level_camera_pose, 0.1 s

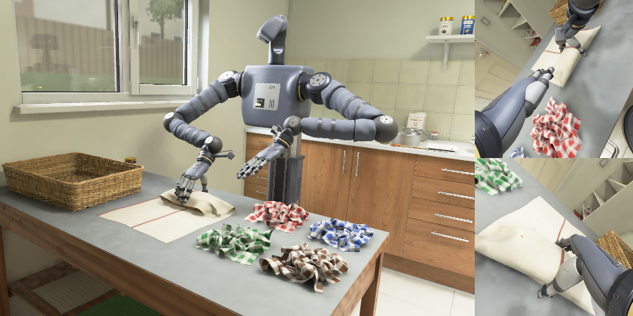R -142 429 1288, -5 100 -8, -57 -9 -82, 96, tips 15 -11 123, 21 107 124, 4 107 125, -13 107 121, -28 104 102. L 110 341 1271, 0 100 0, 90 0 43, 30, tips 56 -103 74, 27 -143 97, 5 -154 102, -18 -145 98, -40 -122 85. Base. Camera 463, 1 21 98, 100 -4 0
R465607572495600492443491418096t500500500i500500500m500500500r500500500l500500500 L527585568500600500590500543030t500500500i500500500m500500500r500500500l500500500 B500500500

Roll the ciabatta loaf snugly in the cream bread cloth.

R465608573495600493443491418096t500498499i500501500m500501500r500501500l500502499 Lm500501501l499501501
